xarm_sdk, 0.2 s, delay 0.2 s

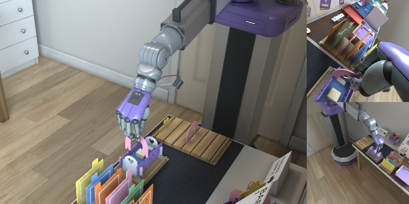R 773 70 854, -2 1 -100, 99 11 -2, 0, tips 15 38 122, 23 54 121, 6 54 123, -8 30 75, -18 31 67. Camera 1427 553 1494, -70 -47 -54, -58 81 5
arm.set_servo_cartesian([772.9, 69.5, 853.6, -179.0, -0.7, 96.4])
arm.set_gripper_position(4)
arm.move_thumb(14.9, 38.4, 122.3)
arm.move_index(23.2, 54.1, 121.0)
arm.move_middle(5.8, 53.5, 123.3)
arm.move_ring(-8.1, 30.2, 74.7)
arm.move_little(-18.0, 31.3, 67.2)

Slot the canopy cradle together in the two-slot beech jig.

arm.set_servo_cartesian([774.4, 69.2, 843.6, -178.7, 0.1, 95.9])
arm.set_gripper_position(5)
arm.move_thumb(15.0, 40.8, 120.9)
arm.move_index(23.4, 52.9, 120.8)
arm.move_middle(5.7, 52.1, 122.7)
arm.move_ring(-8.2, 30.0, 74.0)
arm.move_little(-17.2, 31.8, 67.6)
